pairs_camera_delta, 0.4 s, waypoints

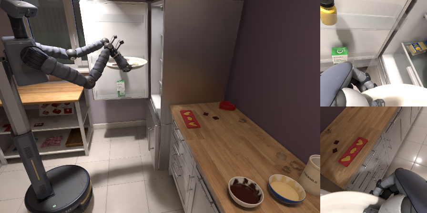R -236 -309 1469, 46 33 82, 44 72 -53, 0, tips 16 35 125, 21 48 119, 5 46 114, -12 50 118, -25 51 106. L -356 -462 1764, 72 67 17, 16 8 -98, 0, tips 20 -38 124, 21 -50 121, 5 -49 114, -12 -50 118, -25 -51 105. Base. Camera 764, 2 -89 -45

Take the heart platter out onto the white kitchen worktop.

R: position x=-3 y=-1 z=-4 rotation rx=-0.4 ry=+0.7 rz=-0.2 thumb thumb_x=+0 thumb_y=+40 thumb_z=-20 index index_x=-2 index_y=-18 index_z=-12 middle middle_x=+1 middle_y=-16 middle_z=-14 ring ring_x=+0 ring_y=-1 ring_z=+0 little little_x=+0 little_y=+0 little_z=+0 | L: position x=-1 y=-1 z=-6 rotation rx=+0.1 ry=-0.2 rz=-0.2 thumb thumb_x=+4 thumb_y=-40 thumb_z=-25 index index_x=-1 index_y=+16 index_z=-9 middle middle_x=+0 middle_y=+17 middle_z=-15 ring ring_x=+0 ring_y=+0 ring_z=+0 little little_x=+0 little_y=+0 little_z=+0 | base forward=+1 left=+0 turn_left=-4.7
